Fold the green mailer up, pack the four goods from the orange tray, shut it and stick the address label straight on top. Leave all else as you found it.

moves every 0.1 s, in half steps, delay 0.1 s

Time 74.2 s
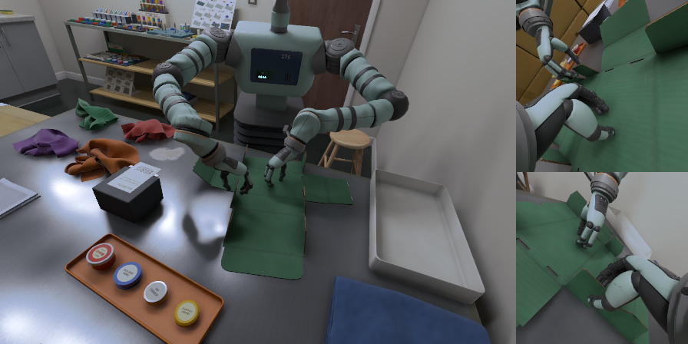C537 R490618385500600505600500495024t513520604i518556605m504557605e434566445 L519628409501600500576500565027t507483604i518446605m503443605e607574443

Rt499503500i500495500m500496500
Rt500503500i500495500m500496500
Rt500503500i500495500m500496500
Rt500504500i500495500m500495500
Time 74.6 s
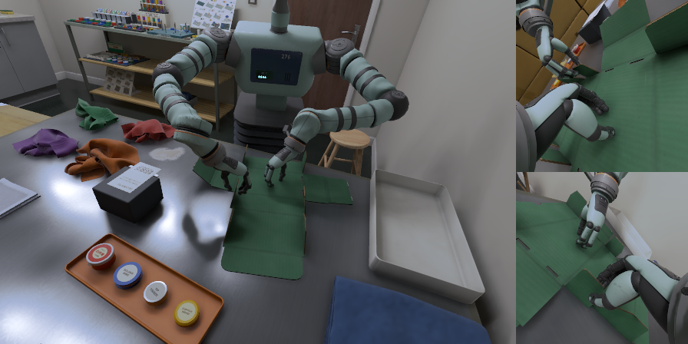C537 R490618385500600505600500495014t513524604i518550605m504551605e434566445 L519628409501600500576500565027t507483604i518446605m503443605e607574443

Ri500495500m500495500
Rt500504500i500495500m500495500
Rt500504500i500495500m500495500
Rt500504500i500496500m500495500
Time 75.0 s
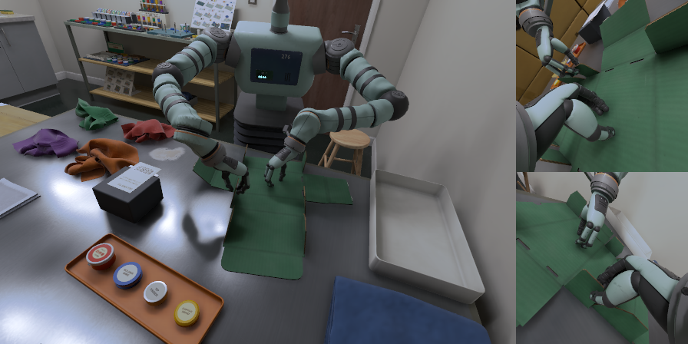C537 R490618385500600505600500495005t513528604i518545606m504546605e434566445 L519628409501600500576500565027t507483604i518446605m503443605e607574443

Rt500504500
Rt500501500m500500499
Rt501507498i499493498m500499499
Rt501514494i499489495m500496497
Rt502518492i499487494m500494497
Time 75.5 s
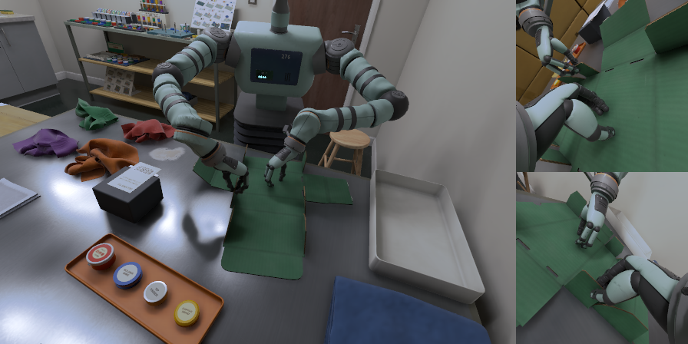C537 R490618385500600505600500495000t513530604i518542606m504543605e434566445 L519628409501600500576500565027t507483604i518446605m503443605e607574443

R499494506493498501500
R500486521478498502500t502517493i499487494
R501480531467500502500e431482528
R503482536465500501500e436480533
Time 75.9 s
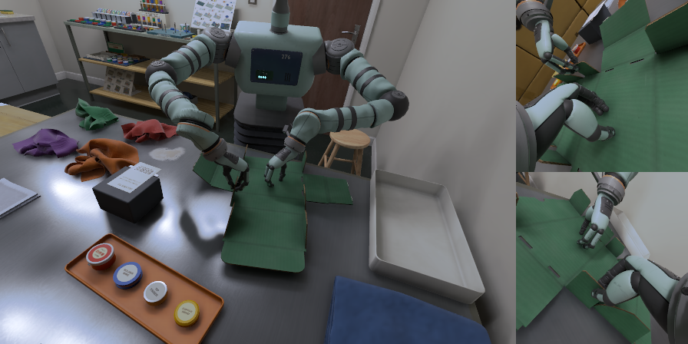C537 R490616388499600490600501495000t512531604i517542605m503542604e424564449 L519628409501600500576499565027t507484604i518446604m503443604e607574443

R503486539468500500500
R504490541468500500500
R503496543467500502500
R506500542467498502500
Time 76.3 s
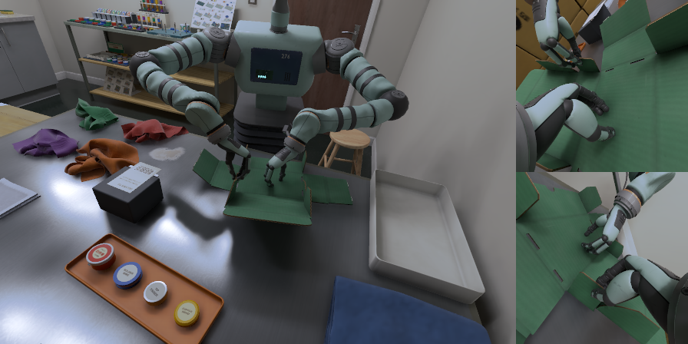C537 R490614396498593464600500495000t512531604i517542605m503541604e413561456 L519628409501600500576499565027t507484604i518447604m503443604e607574444

R506506542467498502500
R504512541467500502500
R504516541469500501500
R504520537469500501500
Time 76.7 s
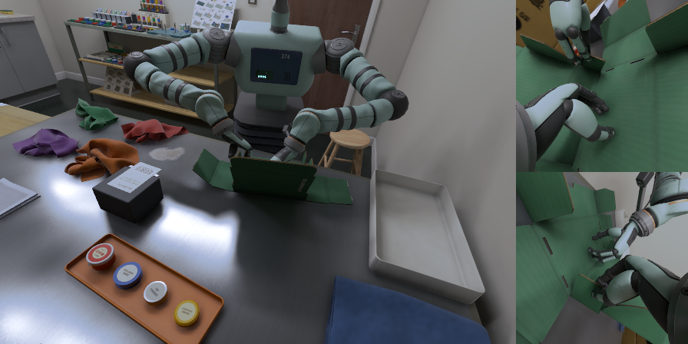C537 R491615403497582443600500495000t512531604i517542605m503541604e408564461 L519628409501600500576499565027t507484604i518446604m503443604e607574444

R504524534467500502500
R505528532467500502500 Lt506493500
R503526523474500501500
R501520510
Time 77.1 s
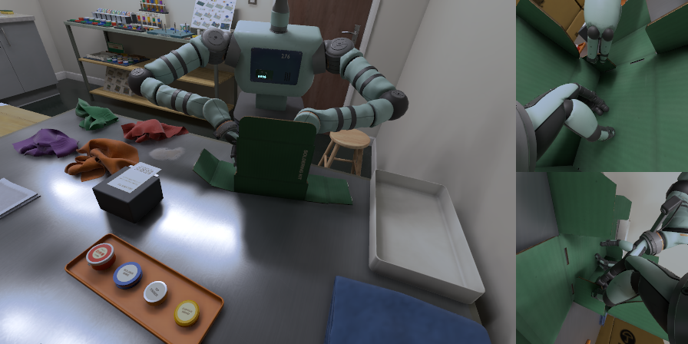C537 R492620409497566425600500496000t512531604i517542605m503541604e404578469 L519628409501600500576499565027t507484604i518446604m503443604e607574444

R501516503
R498516499
R498518499
R498516499502502501500
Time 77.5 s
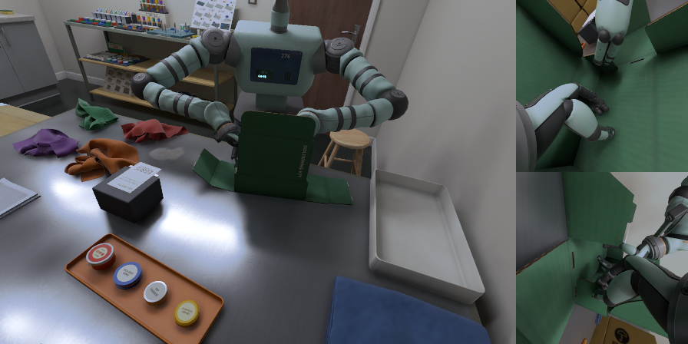C537 R492621410497563422600500496000t510531604i517542605m503541604e404583472 L519628409501600500576500565026t507483604i518446605m503442605e607574444

hold
Lt506494500
Rt507518493m501497499
L500498500t506497501i500494501m500497501
L500456500t505509502i500482503m500485502
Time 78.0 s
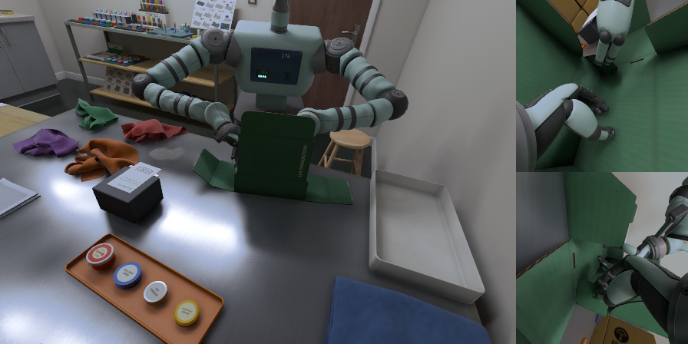C537 R492621410497562422600500496000t510531603i517542605m504541604e404584472 L519628410501600500576499565025t510481604i518445605m503442605e607573444

Rt505517494m500495498 L495422504503492499500t503525501i500471501m500474502
L491422516509480496500t501527499i500472498m500477501
L487434523513474493500t501520497m500481498
L485438523514472492500m500490498
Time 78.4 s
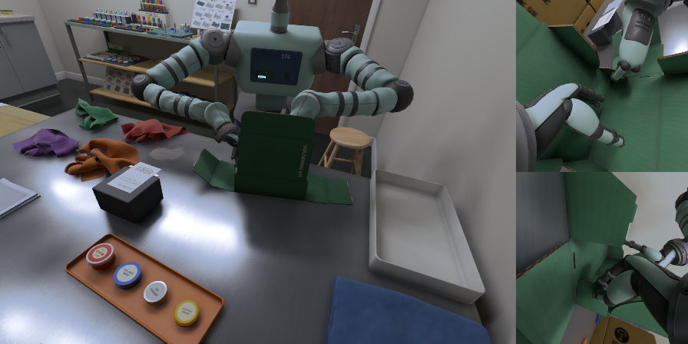C537 R492621410497562422600500496000t509531604i517542605m503541605e404584473 L517613412503600506567493574078t513506605i518415606m503416607e605563440

L486440522515472490500t500504499
L487440523517472491500i500496499
L487440523516470493500
L486440522514470492500
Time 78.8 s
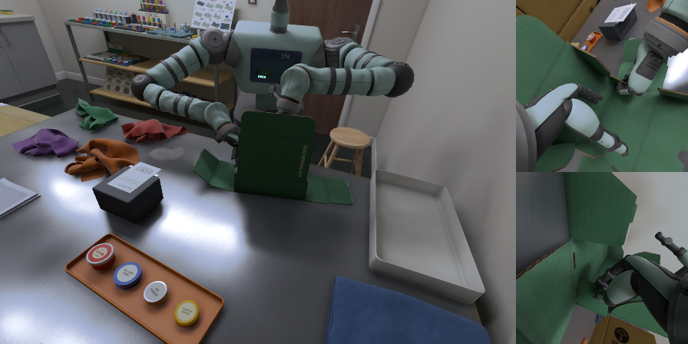C537 R492621410497562422600500496000t509531604i517542605m503541605e404584473 L514599418506598519548480586081t513510603i518412605m503411605e597549437

L486440522515472490500
L487442523517472491500
L487442523516470493500
L488440521514470492500
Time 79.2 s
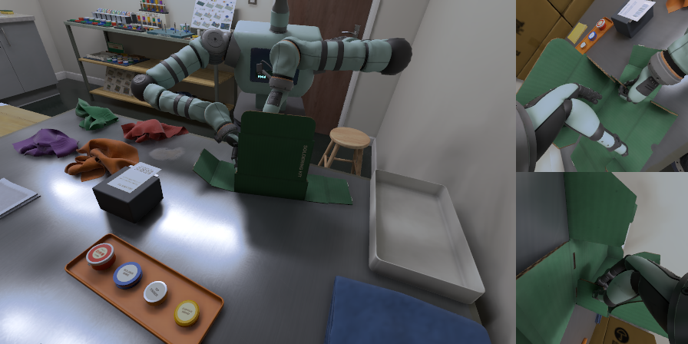C537 R492621410497562422600499496000t509531604i517542605m503541605e404584473 L511586423507595532526468591081t513510603i518411604m503411605e589534437

L490454517511478492500
L495478509
hold
hold
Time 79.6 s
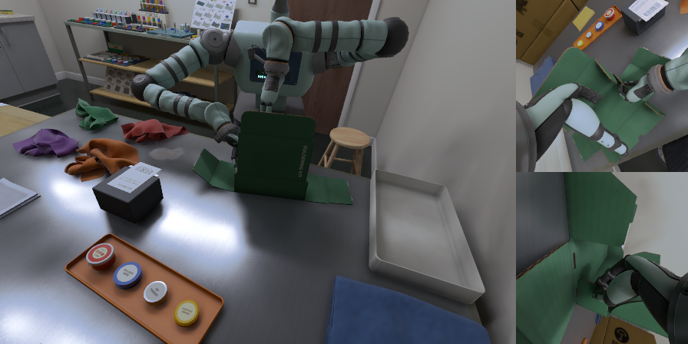C537 R492621410497562422600499496000t509531604i517542605m503541605e404584473 L509580425507593537515463591081t513510603i518411604m503411605e585527438

hold
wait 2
L502500497
hold
L503498499
